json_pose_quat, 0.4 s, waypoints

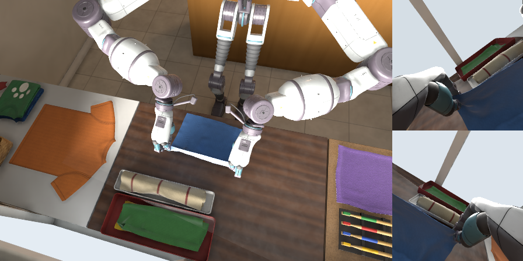R 777 -151 911, 13 -1 -99, 99 -8 13, 0, tips 20 50 153, 30 62 155, 6 60 154. L 792 129 903, 14 0 -99, -99 7 -14, 0, tips 18 -54 152, 32 -61 154, 6 -64 154. Base. Camera 1102 118 1812, -42 -17 -89, -26 96 -7
{"right": {"position": [0.777, -0.151, 0.911], "rotation": [0.050, 0.733, 0.677, 0.044], "gripper": 0.000, "thumb": [0.020, 0.050, 0.153], "index": [0.030, 0.062, 0.155], "middle": [0.006, 0.060, 0.154]}, "left": {"position": [0.792, 0.129, 0.903], "rotation": [0.049, -0.680, 0.730, -0.048], "gripper": 0.000, "thumb": [0.018, -0.054, 0.152], "index": [0.032, -0.061, 0.154], "middle": [0.006, -0.064, 0.154]}, "base": [0.000, 0.000, 0.000]}

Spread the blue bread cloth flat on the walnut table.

{"right": {"position": [0.777, -0.153, 0.886], "rotation": [0.072, 0.732, 0.674, 0.067], "thumb": [0.025, 0.080, 0.140], "index": [0.029, 0.042, 0.145], "middle": [0.007, 0.051, 0.149]}, "left": {"position": [0.796, 0.128, 0.878], "rotation": [0.071, -0.676, 0.730, -0.073], "thumb": [0.025, -0.080, 0.140], "index": [0.028, -0.042, 0.145], "middle": [0.007, -0.054, 0.149]}}
